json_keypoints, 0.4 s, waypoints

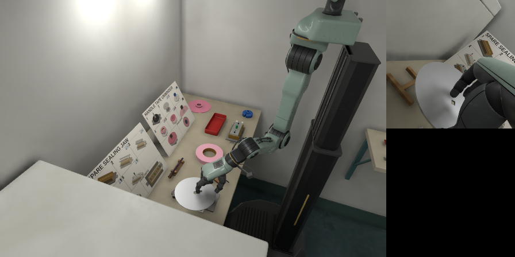R 355 414 156, 15 8 -99, 86 47 17, 42, tips 20 16 149, 19 100 150, 8 54 76, -14 51 68. Camera 220 1140 1052, 22 -76 -61, -95 -30 3
{"arm": {"points": [337.6, 405.0, 274.8, 328.4, 399.8, 151.3, 381.9, 429.1, 161.6], "thumb": [19.6, 16.0, 148.5], "index": [19.3, 100.2, 149.9], "middle": [7.8, 53.6, 75.7], "ring": [-14.1, 50.8, 67.6]}}

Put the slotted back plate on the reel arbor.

{"arm": {"points": [307.5, 386.0, 261.2, 306.6, 385.4, 139.0, 352.0, 388.6, 147.4], "thumb": [20.9, 41.8, 144.5], "index": [22.3, 71.4, 145.8], "middle": [7.8, 53.5, 76.4], "ring": [-13.7, 50.4, 67.8]}}
